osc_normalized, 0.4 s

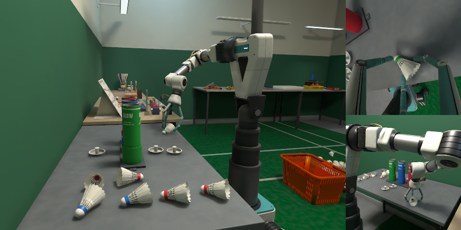R 343 -303 36, 31 21 -93, -77 -52 -37, 69, tips 0 -41 200, 35 20 199, -36 21 199. Base. Camera 699 935 374, -29 -94 -20, -96 29 2

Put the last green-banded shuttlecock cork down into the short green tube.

[-0.004, -0.003, -0.021, 0.000, 0.000, 0.000, 0.20, 0.000, 0.000, 0.000, 0.000, 0.000, 0.000, 0.000, 0.000, 0.000, 0.000, 0.000, 0.000]
